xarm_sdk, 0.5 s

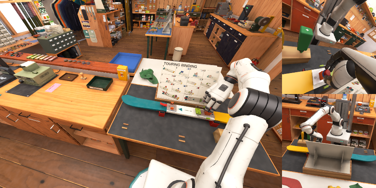R 593 -113 139, 1 0 -100, -85 53 -1, 23, tips 20 44 176, 33 87 178, 8 88 177, -15 61 80, -31 59 72. Base. Camera 19 184 700, 66 25 -70, 36 -93 0
arm.set_servo_cartesian([592.8, -113.4, 138.9, -179.7, 0.3, -122.2])
arm.set_gripper_position(142)
arm.move_thumb(19.7, 43.7, 176.5)
arm.move_index(33.4, 87.2, 177.6)
arm.move_middle(8.4, 88.2, 177.4)
arm.move_ring(-14.7, 60.5, 79.7)
arm.move_little(-31.3, 59.5, 72.3)
base.move(0.0, 0.0, 0.0)

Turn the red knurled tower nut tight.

arm.set_servo_cartesian([593.0, -111.6, 138.4, -179.9, 0.0, -66.2])
arm.set_gripper_position(184)
arm.move_thumb(19.6, 40.9, 176.5)
arm.move_index(33.4, 91.7, 177.5)
arm.move_middle(8.4, 92.1, 177.5)
arm.move_ring(-13.7, 58.3, 89.1)
arm.move_little(-31.2, 56.1, 80.8)
base.move(0.1, 0.0, 0.0)
